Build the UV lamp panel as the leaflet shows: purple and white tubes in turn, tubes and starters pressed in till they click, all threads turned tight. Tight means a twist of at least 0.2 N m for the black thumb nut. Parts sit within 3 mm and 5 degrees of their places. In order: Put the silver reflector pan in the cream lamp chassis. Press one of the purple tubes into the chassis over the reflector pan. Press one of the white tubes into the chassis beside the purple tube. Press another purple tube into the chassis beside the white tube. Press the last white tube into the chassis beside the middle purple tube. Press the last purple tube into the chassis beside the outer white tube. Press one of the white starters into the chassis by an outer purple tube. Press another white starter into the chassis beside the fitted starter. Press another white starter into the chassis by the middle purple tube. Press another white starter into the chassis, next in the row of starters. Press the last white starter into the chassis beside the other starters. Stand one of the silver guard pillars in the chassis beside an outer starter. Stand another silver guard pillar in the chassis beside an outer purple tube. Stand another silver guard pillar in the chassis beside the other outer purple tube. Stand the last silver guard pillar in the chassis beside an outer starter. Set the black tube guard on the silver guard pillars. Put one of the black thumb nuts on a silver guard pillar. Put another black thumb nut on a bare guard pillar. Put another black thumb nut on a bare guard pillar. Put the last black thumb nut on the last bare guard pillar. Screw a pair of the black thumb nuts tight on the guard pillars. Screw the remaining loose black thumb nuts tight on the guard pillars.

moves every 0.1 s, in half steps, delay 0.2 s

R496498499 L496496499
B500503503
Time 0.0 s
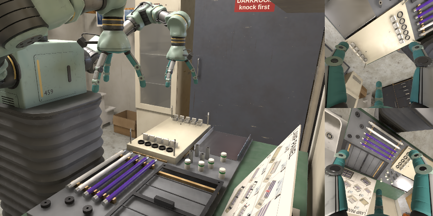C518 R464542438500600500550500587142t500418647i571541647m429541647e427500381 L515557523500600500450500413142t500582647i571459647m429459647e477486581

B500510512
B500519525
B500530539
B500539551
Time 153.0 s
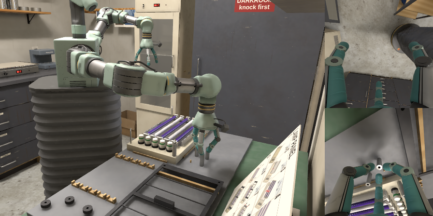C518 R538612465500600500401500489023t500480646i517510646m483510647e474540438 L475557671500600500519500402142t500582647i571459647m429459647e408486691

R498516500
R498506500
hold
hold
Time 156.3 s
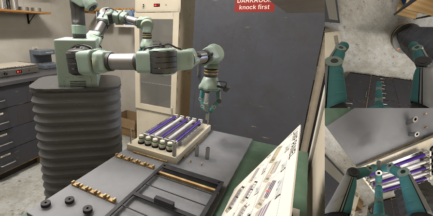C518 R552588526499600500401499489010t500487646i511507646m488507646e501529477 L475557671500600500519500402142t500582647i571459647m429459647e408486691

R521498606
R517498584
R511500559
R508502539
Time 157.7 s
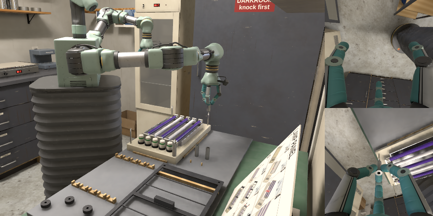C518 R558589552500600500401500489010t500487646i511507646m488507646e507530503 L475557671500600500519500402142t500582647i571459647m429459647e408486691

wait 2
R499498496502500500500
R499500494504500501500i489496495m512492493
R499504494
R497508497
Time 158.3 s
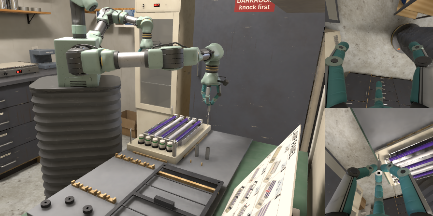C518 R558589551500600500401500489010t500487646i511507646m488507646e507530502 L475557671500600500519500402142t500582647i571459647m429459647e408486691

R497510497
R498512499
R498512499
R498510499
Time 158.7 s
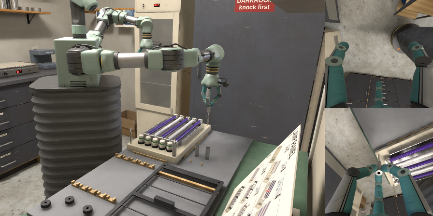C518 R558591551499600502401500489010t500487646i511507646m488506646e507532501 L475557671500600500519500402142t500582647i571459647m429459647e408486691

R497510497
R497510497i490494494
R497512497
R497512497
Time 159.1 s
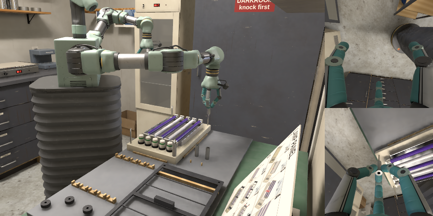C518 R558593551499600502401500489010t500487646i511507646m488506646e507533501 L475557671500600500519500402142t500582647i571459647m429459647e408486691

R497512497
R498510499
R498510499
R498510499
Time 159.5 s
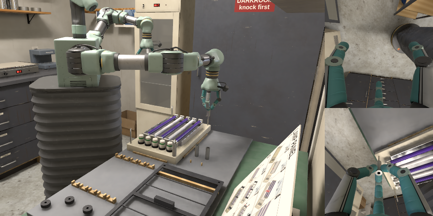C518 R558596551499600502401500489010t500487646i511507646m488506646e507535501 L475557671500600500519500402142t500582647i571459647m429459647e408486691

R497512497
R497512497
R497512497
R497510497
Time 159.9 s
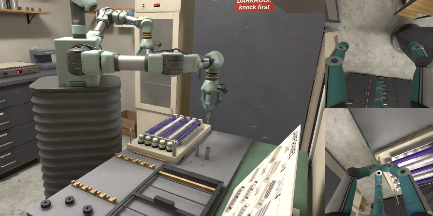C518 R559598551499600502401500489010t500487646i511507646m488506646e507536501 L475557671500600500519500402142t500582647i571459647m429459647e408486691

R497510497
R497510497
R498512499
R498512499
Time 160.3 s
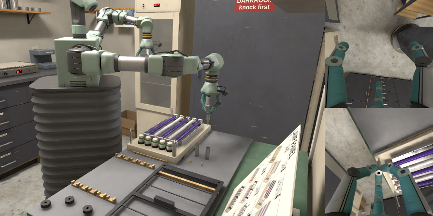C518 R558600551499600502401500489010t500487646i511507646m488506646e507538501 L475557671500600500519500402142t500582647i571459647m429459647e408486691

R498512499
R497510497
R497510497t499509496m513493493
R497510497
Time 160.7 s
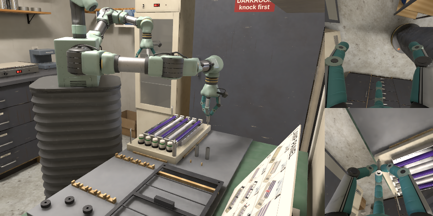C518 R559603551499600502401500489010t500487646i511507646m488506646e507539502 L475557671500600500519500402142t500582647i571459647m429459647e408486691

R497512497
R498512499
R498512499
R498510499
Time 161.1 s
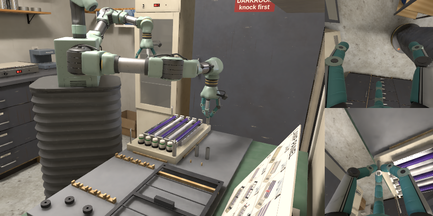C518 R558605551499600502401500489010t500487646i511507646m488506646e507541502 L475557671500600500519500402142t500582647i571459647m429459647e408486691

hold
hold
hold
Rt499506497i493496496m510494495
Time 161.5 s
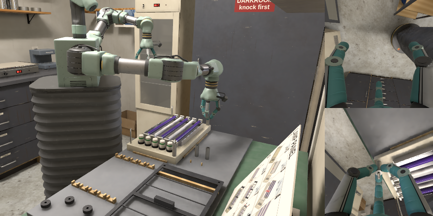C518 R559607551499600502401500489010t500487646i511507646m488506646e507542502 L475557671500600500519500402142t500582647i571459647m429459647e408486691

R497496497t500502499i497499499m503498498
R497494497t500499500i501500500m499500500
R497492497t500498500i502501500m498501500
R497482497t500497500i503502500m497502500
R497470495t500496500i503502500m497502500
R494450485t500496500i504502500m497502500
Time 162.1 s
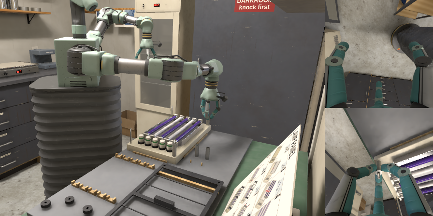C518 R559607551499600502401500489014t500485647i513508646m486507647e507541502 L475557671500600500519500402142t500582647i571459647m429459647e408486691

R492434469t500497500
R488434443t500498500
R483446418500502500500
R478468388500506500500
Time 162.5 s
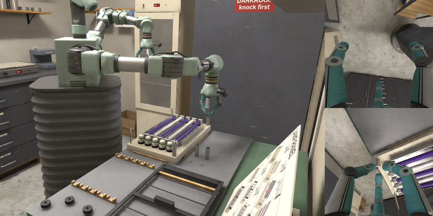C518 R558598548500600502401500489022t500481646i516510646m483509647e506535496 L475557671500600500519500402142t500582647i571459647m429459647e408486691

R475484366
R473494352498508500500
R472496348498506500500
R472498348498508500500
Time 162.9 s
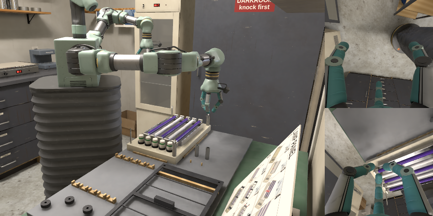C518 R554593525500600502400500492023t500480647i517510646m483509647e501532476 L475557671500600500518500402142t500582647i571459647m429459647e408486691

R471498351
R472502355498506500500
R474506362498506500500
R477524382498506500500
